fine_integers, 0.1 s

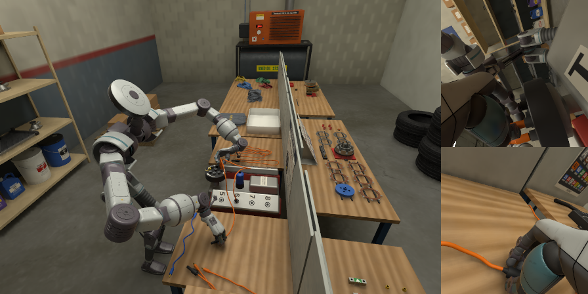R 664 -328 22, 7 -1 -100, 71 -70 5, 18, tips 20 36 154, 34 74 155, 9 74 155. L 582 204 164, -4 -98 -17, 98 0 -18, 4, tips 18 -47 152, 37 -69 155, 8 -73 157. Base. Camera 875 -1159 1148, -18 84 -52, 98 18 -4
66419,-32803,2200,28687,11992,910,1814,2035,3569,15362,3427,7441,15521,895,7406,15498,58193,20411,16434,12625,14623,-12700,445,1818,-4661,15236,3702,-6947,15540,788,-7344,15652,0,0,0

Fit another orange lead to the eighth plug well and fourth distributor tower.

66404,-32787,1976,28687,12008,854,1881,2035,3469,15262,3427,7541,15421,877,7363,15427,58335,20456,16239,12620,14607,-12633,0,2875,-9343,12619,2771,-4329,14231,681,-4418,13998,2,-8,-3
